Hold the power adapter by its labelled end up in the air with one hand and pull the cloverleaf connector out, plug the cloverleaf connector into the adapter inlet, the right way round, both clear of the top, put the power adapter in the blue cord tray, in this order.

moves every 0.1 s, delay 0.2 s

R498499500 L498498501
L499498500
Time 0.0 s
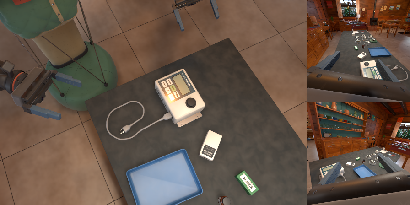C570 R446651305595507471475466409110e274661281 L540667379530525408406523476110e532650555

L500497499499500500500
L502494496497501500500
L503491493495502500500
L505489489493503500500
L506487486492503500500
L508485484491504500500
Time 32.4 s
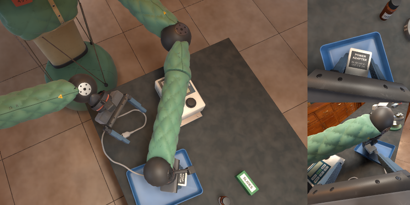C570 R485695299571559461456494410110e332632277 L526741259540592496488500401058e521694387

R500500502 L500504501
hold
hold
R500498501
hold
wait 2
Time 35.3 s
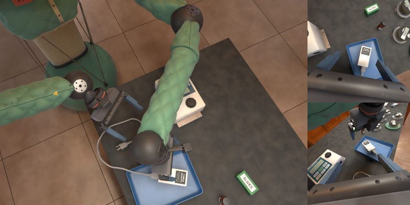C570 R484695300571559461456494410110e331631277 L519706271540591495488500401110e530677394

hold
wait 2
L500499502
L500499502
hold
hold
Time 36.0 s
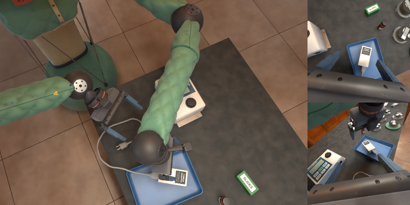C570 R484695300571559461456494410110e331631277 L519706271540591496488500401110e530677394

hold
hold
hold
hold
hold
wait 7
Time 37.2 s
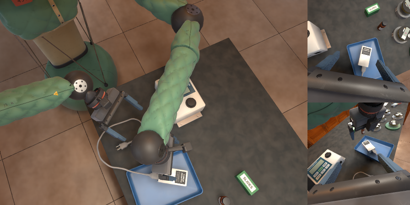C570 R484695300571559461456494410110e331631277 L519706271540591496488500401110e530677394

hold
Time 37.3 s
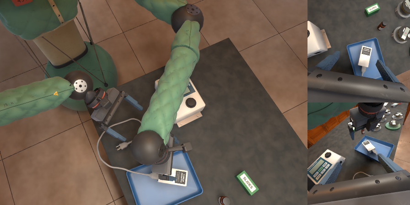C570 R484695300571559461456494410110e331631277 L519706271540591496488500401110e530677394

done
